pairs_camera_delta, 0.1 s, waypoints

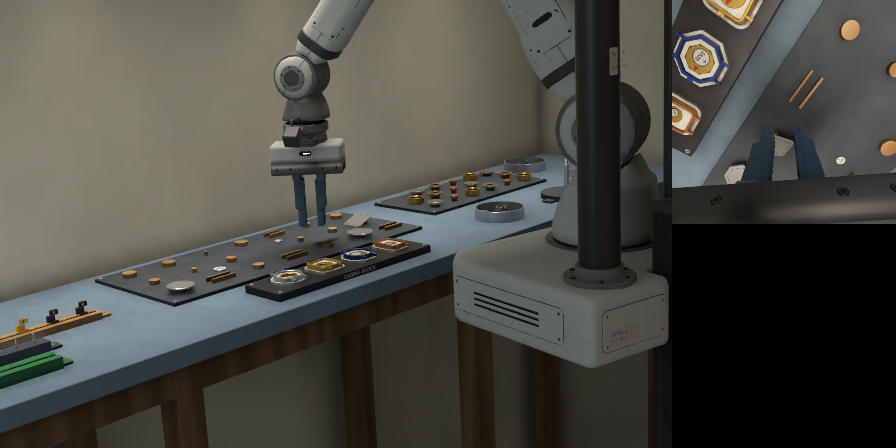R -37 -10 1757, 6 97 24, -99 3 13, 18. Camera 454, -6 -97 -23

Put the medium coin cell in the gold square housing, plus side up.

position x=-40 y=-9 z=+46 rotation rx=-1.9 ry=-27.7 rz=-6.7
